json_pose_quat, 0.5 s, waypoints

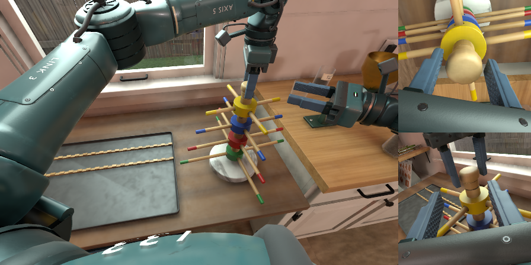R 542 -55 375, 19 98 -7, 98 -19 0, 56. L 571 62 348, 1 0 -100, 97 25 1, 52. Base. Head 21 45. Camera 105 29 619, 66 25 -71, 36 -93 0
{"right": {"position": [0.542, -0.055, 0.375], "rotation": [0.433, -0.564, -0.464, -0.528], "gripper": 0.056}, "left": {"position": [0.571, 0.062, 0.348], "rotation": [0.005, 0.611, 0.792, 0.005], "gripper": 0.052}, "base": [0.000, 0.000, 0.000], "head": [0.364, 0.786]}

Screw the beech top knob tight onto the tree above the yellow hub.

{"right": {"position": [0.543, -0.055, 0.375], "rotation": [0.432, -0.565, -0.465, -0.528]}, "left": {"position": [0.571, 0.061, 0.349], "rotation": [0.004, 0.586, 0.810, 0.006], "gripper": 0.034}, "base": [0.000, 0.000, 0.001], "head": [0.361, 0.785]}
